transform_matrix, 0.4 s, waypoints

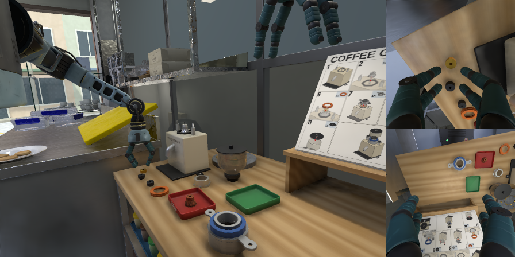R 564 -78 389, 0 0 -100, 0 100 0, 112, tips 19 -66 131, 19 66 131, -19 66 131, -19 -66 131. L 348 459 49, -2 -8 -100, 97 -23 0, 34, tips 18 25 131, 19 -25 131, -19 -24 131, -19 25 131. Base. Camera 256 -387 324, 35 92 -18, 93 -36 -6
right matrix: -1.000 0.000 -0.002 0.564 0.000 1.000 -0.002 -0.078 0.002 -0.002 -1.000 0.389; gripper: 0.112; thumb: 0.019 -0.066 0.131; index: 0.019 0.066 0.131; middle: -0.019 0.066 0.131; ring: -0.019 -0.066 0.131
left matrix: 0.228 0.973 -0.021 0.348 0.970 -0.229 -0.084 0.459 -0.087 -0.001 -0.996 0.049; gripper: 0.034; thumb: 0.018 0.025 0.131; index: 0.019 -0.025 0.131; middle: -0.019 -0.024 0.131; ring: -0.019 0.025 0.131
base: 0.000 0.000 0.000

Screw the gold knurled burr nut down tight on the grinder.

right matrix: -1.000 0.000 -0.002 0.564 0.000 1.000 -0.001 -0.078 0.002 -0.001 -1.000 0.389
left matrix: 0.234 0.972 -0.020 0.350 0.969 -0.235 -0.082 0.459 -0.084 0.000 -0.996 0.017; gripper: 0.035; thumb: 0.018 0.026 0.131
